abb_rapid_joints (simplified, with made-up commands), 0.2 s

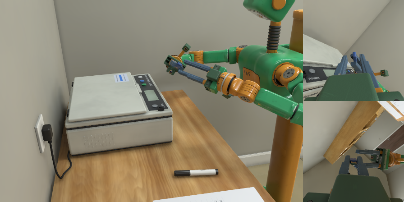R joints 82 31 -75 80 1 31 -127, 465 72 273, 19 96 22, -79 28 -54, 17. L joints 46 73 -33 120 131 -11 4, 451 114 280, 66 -73 18, -60 -36 72, 30. Torso joints 610. Camera 734 1009 571, -16 -90 -40, -98 20 -4
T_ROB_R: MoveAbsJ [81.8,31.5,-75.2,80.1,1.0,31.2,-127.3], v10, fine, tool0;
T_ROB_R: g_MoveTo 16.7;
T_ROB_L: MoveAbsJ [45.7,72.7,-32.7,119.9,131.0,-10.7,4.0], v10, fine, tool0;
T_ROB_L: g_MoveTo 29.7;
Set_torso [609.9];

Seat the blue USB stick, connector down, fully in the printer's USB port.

T_ROB_R: g_MoveTo 0.0;
T_ROB_L: MoveAbsJ [58.4,70.2,-45.5,117.8,124.2,-8.4,11.5], v300, fine, tool0;
T_ROB_L: g_MoveTo 22.7;
